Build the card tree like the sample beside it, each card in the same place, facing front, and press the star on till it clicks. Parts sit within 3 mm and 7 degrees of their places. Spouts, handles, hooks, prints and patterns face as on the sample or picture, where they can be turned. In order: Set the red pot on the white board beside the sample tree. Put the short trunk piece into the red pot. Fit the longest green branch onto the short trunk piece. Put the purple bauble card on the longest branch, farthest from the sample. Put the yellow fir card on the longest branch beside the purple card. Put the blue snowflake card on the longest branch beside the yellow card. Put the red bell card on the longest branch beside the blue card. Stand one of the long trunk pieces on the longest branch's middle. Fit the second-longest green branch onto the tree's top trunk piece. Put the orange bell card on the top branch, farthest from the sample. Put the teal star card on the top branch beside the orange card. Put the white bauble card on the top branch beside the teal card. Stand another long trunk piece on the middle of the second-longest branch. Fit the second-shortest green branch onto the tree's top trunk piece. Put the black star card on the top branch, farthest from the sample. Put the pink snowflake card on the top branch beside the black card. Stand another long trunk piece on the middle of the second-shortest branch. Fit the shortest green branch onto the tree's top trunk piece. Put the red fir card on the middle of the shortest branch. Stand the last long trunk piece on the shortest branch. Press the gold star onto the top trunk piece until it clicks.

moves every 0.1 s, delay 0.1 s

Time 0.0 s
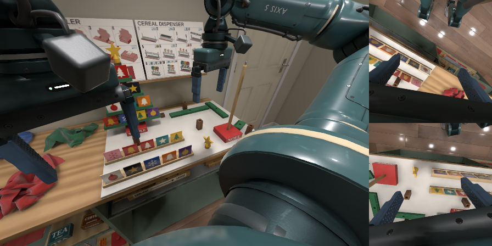C536 R518540341500600501428501430110e587503317 L464541283500600500428500431110e417483225 E456536

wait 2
L503500500500499498500
L507500500500498494500
L511500499501496490500
L515499499501494486500
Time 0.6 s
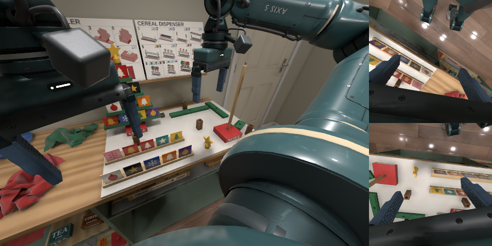C536 R518540341500600501428501430110e587503317 L467541283507600500430506428110e415484225 E456536

L519497499500493482500e487507496
L523493500500491479500e485508495
L525489500499488475500e482511494
L527483501498485471500e479515493
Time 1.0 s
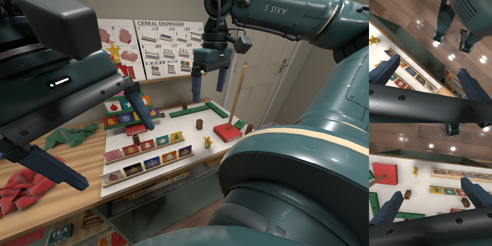C536 R518540341500600501428501430110e587503317 L476538283537593504446525420110e408488223 E456536

L526477502496483468500e477517492
L523470504494481466500e476519490
L517463507492479463500e475522488
L510456510490477461500e474525487
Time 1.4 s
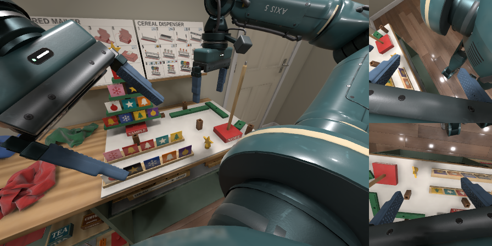C536 R518540341500600501428501430110e586503317 L486526285575565514487536407110e398496218 E456536

L500451514487475459500e474526485
L488450518483474456500e475528483
L473452522480473455500
L458456525478472454500
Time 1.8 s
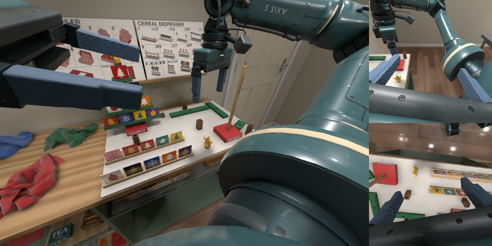C536 R518540341500600501428501430110e587503317 L484508291591523535533511406110e391504213 E456536

L445464526476472453500
L433477527473472452500
L423492526471472452500
L416509521470472452500
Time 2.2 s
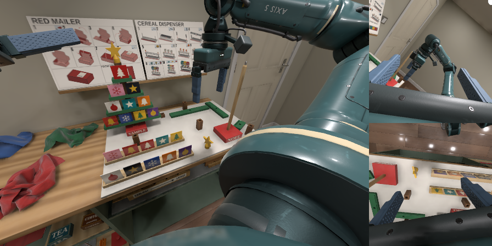C536 R518540341500600501428501430110e587503317 L454495304564483575552438441110e381521200 E456536

L413526515469473452500e491530468
L415544506469473453500e494530468
L420558496468472455500e497527467
L427564485469472456500e500523467
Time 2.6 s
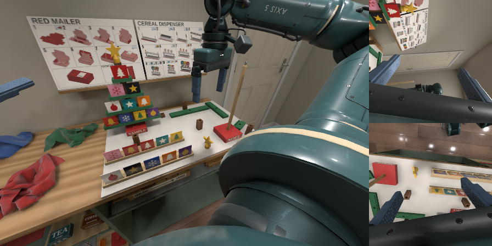C536 R518540341500600501428501430110e587503317 L419513306517495598506400494110e378533185 E456536

L434566475470472458500e502519466
L444567466472472461500e504515467
L455568456473472463500e507512469
L466567449473473466500e507512470
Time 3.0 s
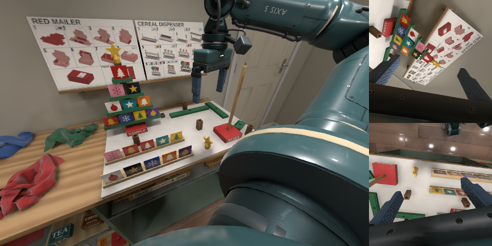C536 R518541341500600501428501430110e587503317 L397538294487531594452415521110e379539175 E456536

L476563444474474469500e509509472
L483554442476474473500e510504474
L488543441478474477500e510502477
L492533443480475480500e510501480
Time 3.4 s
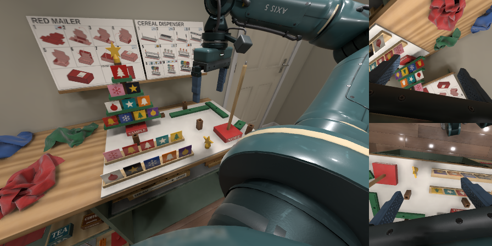C536 R518540341500600501428501430110e587503317 L387564266476573564411458515110e384542159 E456536

L496527446481477482500e509501482
L499521450483480485500e509499485
L502517454485482488500e508498486
L503513459486484491500e508498489
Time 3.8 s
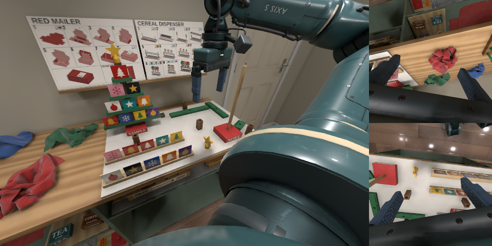C536 R518540341500600501428501430110e587503317 L387573246479590539402479496110e388543153 E456536

L504509466488487493500e506499492
L504506473490490494500e504499494
L503504479493492495500e503499495
L502502486495494497500e502499497
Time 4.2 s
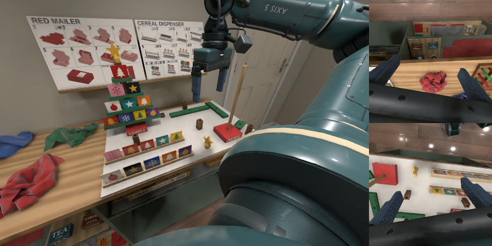C536 R518540341500600501428501430110e587503317 L389577231484597519403488479110e391542147 E456536

L501501492e501500499
hold
hold
hold
hold
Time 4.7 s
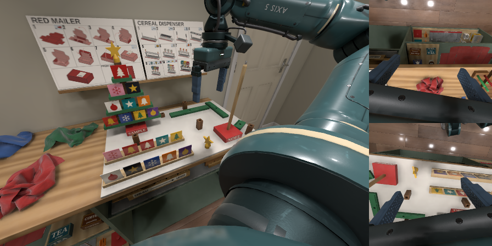C536 R518540341500600501428501430110e586503317 L389577229484597517403488477110e391542147 E456536

hold
R497501498499502502500
R493502496497504504500
R490503493495506507500e503503500
R486504491493508510500e505504499
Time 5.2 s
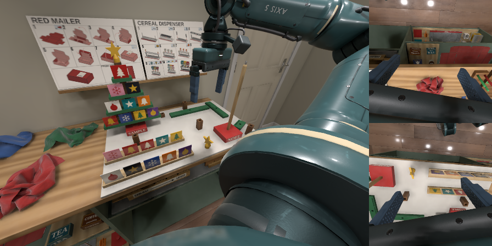C536 R516541340494600497425494434110e587504317 L389577229484597517403488477110e391542147 E456536

R482504487491511512500e506507500
R477502484488513514500e506509501
R473499482485516516500e506510501
R470495481481519518500e506512501
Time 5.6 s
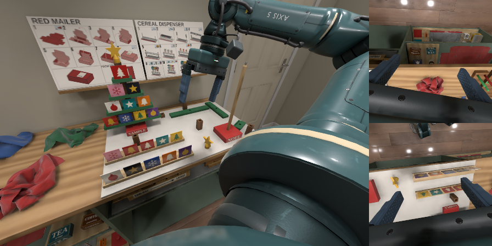C536 R506542333473595483418468453110e589507317 L389577229484597517403488477110e391542147 E456536

R467491479477521518500e507513501
R465485479472523519500e507515502
R465477481467525518500e507517503
R465470484462526518500e507518503
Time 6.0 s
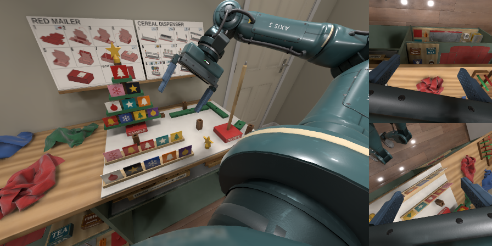C536 R492535324441572463423436501110e592513318 L389577229484597517403488477110e391542147 E456536

R466465490458526517500e506519503
R469459497453527515500
R473457505448525514500
R477456514445524513500
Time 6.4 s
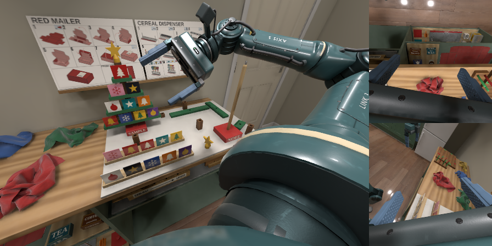C536 R479518322413527458450448569110e594521319 L389577229484597517403488477110e391542147 E456536

R481459524443522511500
R485465533442520510500e501518506
R489474540442519509500e500520507
R493484545442518508500
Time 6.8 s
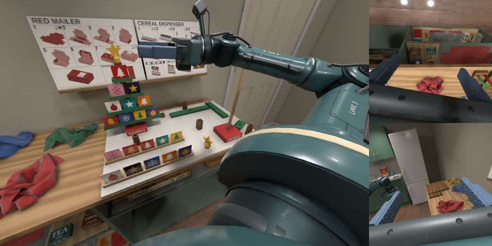C536 R472504334403486482479519596110e595528321 L389577229484597517403488477110e391542147 E456536

R497494548443517507500
R499506549444517506500
R501518547445517505500
R502529543446517504500
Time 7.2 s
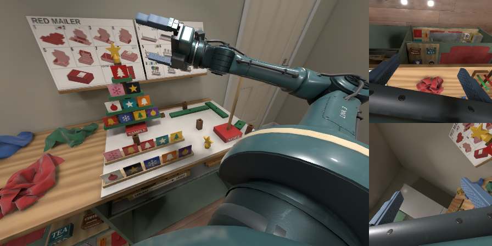C536 R471505354405480522494585553110e594533323 L389577229484597517403488477110e391542147 E456536

R504538536448517502500
R506547528450516501500
R507553518451516499500
R508557509453517497500
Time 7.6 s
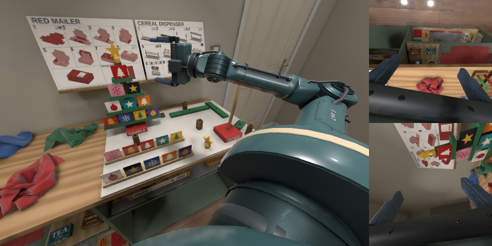C536 R472524367413507549497598481110e592537326 L389577229484597517403488477110e391542147 E456536

R510558500456516495500
R513558492459516493500
R515555485462516491500
R517551479466515489500
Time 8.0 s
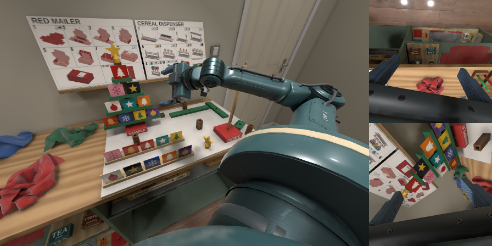C536 R477548364428548551495569428110e589540329 L389577229484597517403488477110e391542147 E456536

R519546475469515488500e493506507
R521540474472514487500e493504507 Le499502501
R522535473476513486500
R523529473480511486500
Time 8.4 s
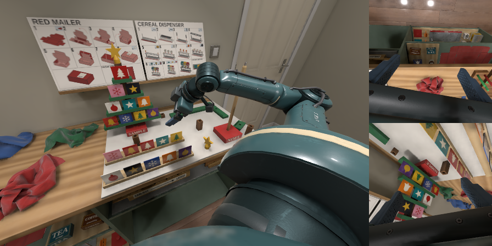C536 R486566354450578537487536408110e586543331 L389578229484597517403488477110e391543147 E456536

R523523474482510486500
R522518476485509487500
R520514480488508488500
R517511483491507489500
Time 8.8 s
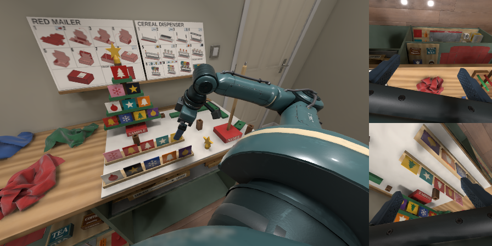C536 R494574345468591525480519404110e584545333 L389578229484597517403488477110e391543147 E456536

R515508486493505491500
R512506489494504493500
R509503492496503494500
R505502495
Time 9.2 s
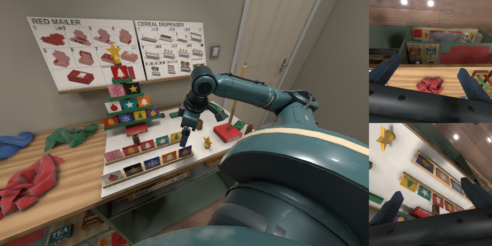C536 R501578339483597517474512404110e582546334 L389578229484597517403488477110e391543147 E456536

R502501498499500499500e502493500
Re503487499
Re501491499
Re500494499
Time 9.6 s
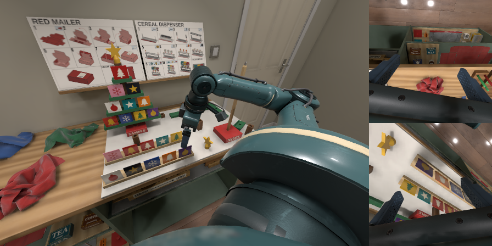C536 R501578338484597516475512404110e583545334 L389578229484597517403488477110e391543147 E456536

hold
hold
R506487499500497502460
R513472498500493504460
R520461497500491506460
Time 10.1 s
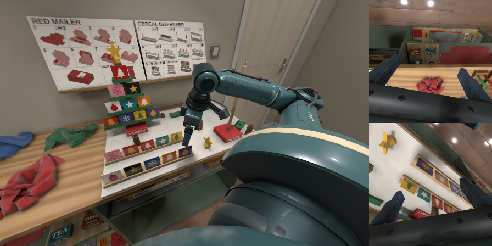C536 R504572338480597515479511403097e587542331 L389578229484597517403488477110e391543147 E456536

R524457496500491507460
R527455497500491507460
R528455497500492507460
R528455498499492508464
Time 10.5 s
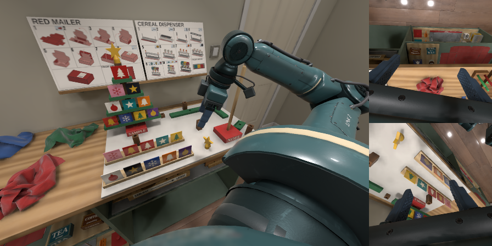C536 R515554336469594512490510401061e599534317 L389578229484597517403488477110e391543147 E456536

R528455498499492507500e514501481
R528455499499492507500
R528456501498493507500
R528457505498495507500e502494495
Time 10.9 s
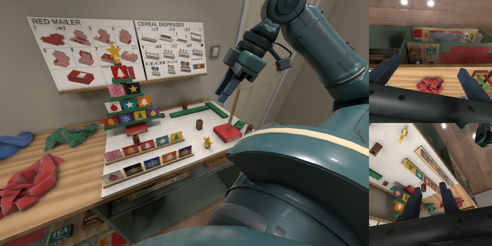C536 R527534336457590506501507400034e603534312 L389578229484597517403488477110e391543147 E456536

R527458508499496507500e503486491
R521463507499498506500e503480489
R515470505499500504500e502479489
R507483503e502486491
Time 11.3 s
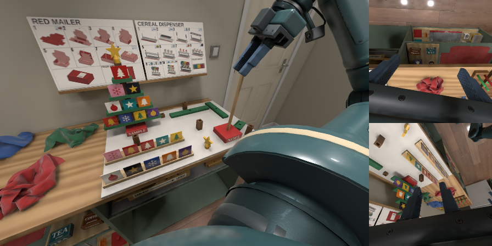C536 R537519339449586503504506400034e604527307 L389578229484597517403488477110e391543147 E456536

R502495502500501501500
R500500501
R500501500500500500500
R500500500
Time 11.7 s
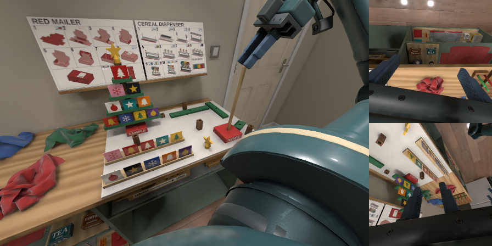C536 R538517339449586503503506400034e604526306 L389577229484597517403488477110e391543147 E456536

B500498500
B500494501
B501489502
B501485503
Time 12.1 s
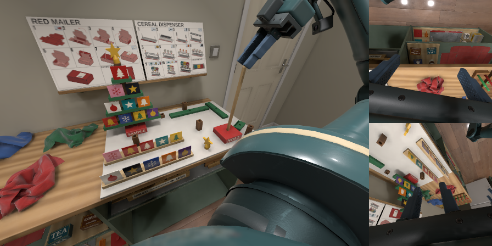C536 R538517339449586503503506400034e604526307 L389578229484597517403488477110e391543147 E456536

B501481504
B502477504
L501500500 B502473505
R500501501 B502470505
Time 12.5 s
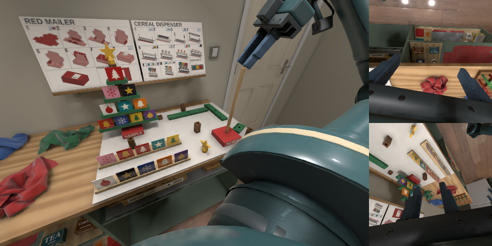C536 R538517339449586503503506400034e604526305 L389578229484597517403488477110e390543146 E456536

B502468506
B503466506
B503464506
B503463507
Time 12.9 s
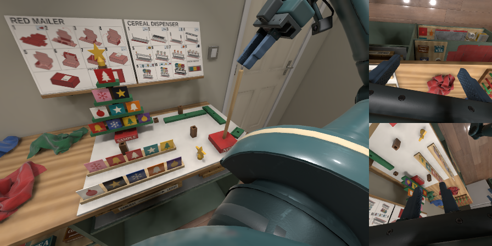C536 R538517339449586503503506400034e603526305 L389578229484597517403488477110e390543146 E456536

B502462507
B502462507
B503462507
B503462507
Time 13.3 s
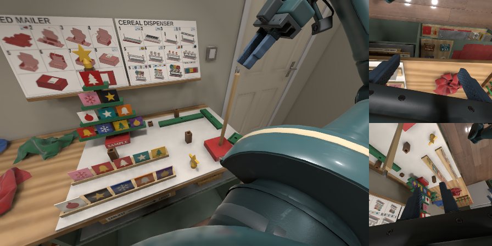C536 R538517339449586503503506400034e603526305 L389578229484597517403488477110e390543146 E456536

B503463506
B502465506
B502468506
B502471506
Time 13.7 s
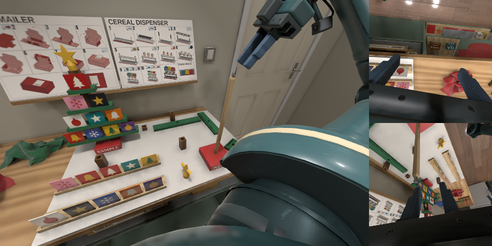C536 R538517339449586503503506400034e604526306 L389577229484597517403488477110e391543147 E456536

B502474505
B502477504
B502480503
B501484503
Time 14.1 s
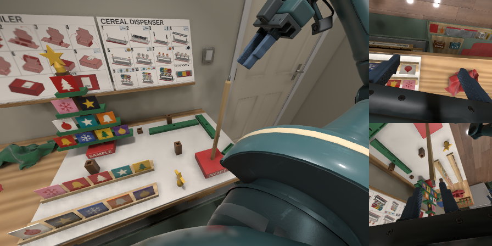C536 R538517339449586503503506400034e604526306 L389577229484597517403488477110e391543147 E456536

B501489502
B500494501
hold
hold
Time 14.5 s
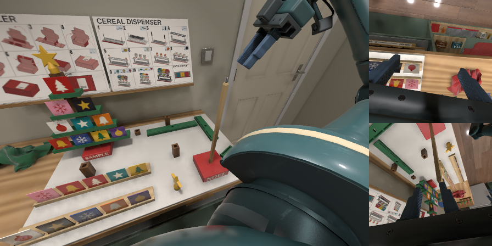C536 R538517339449586503503506400034e604526306 L389578229484597517403488477110e391543147 E456536

hold
hold
hold
R500501500 L500501500
R500505500e500506500 L500506500e500506500
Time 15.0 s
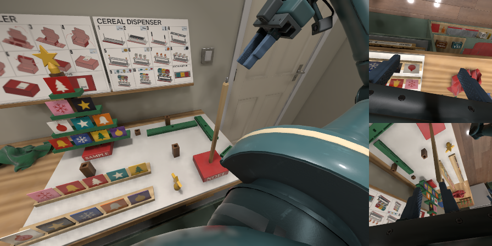C536 R537517339449586503503506400034e604526306 L389578229484597517403488477110e391543147 E456536

R500513500e500514500 L500514500e500514500
R500521500e500521500 L500521500e500520500
R500526500e501525499 L500525500e501522499
R500528500e502526498 L500527500e501523499
